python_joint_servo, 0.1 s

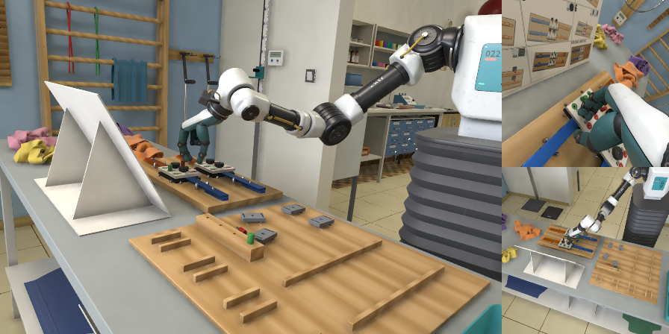R joints 33 34 72 -6 -89 64, 499 -591 95, 0 -3 -100, 19 -98 3, 22, tips 15 28 124, 24 65 126, 6 65 126, -10 40 66, -21 39 59. Torso joints 332. Base. Camera 1136 125 315, -75 -61 -24, -64 76 7
arm.servo_j([0.582, 0.591, 1.257, -0.105, -1.556, 1.113])
arm.gripper.move(0.022)
arm.move_thumb(0.015, 0.028, 0.124)
arm.move_index(0.024, 0.065, 0.126)
arm.move_middle(0.006, 0.065, 0.126)
arm.move_ring(-0.010, 0.040, 0.066)
arm.move_little(-0.021, 0.039, 0.059)
torso.move(0.332)
base.move(0.000, 0.000, 0.000)

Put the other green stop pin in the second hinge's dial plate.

arm.servo_j([0.611, 0.477, 1.291, -0.200, -1.585, 1.075])
arm.move_middle(0.006, 0.066, 0.126)
arm.move_little(-0.022, 0.039, 0.059)
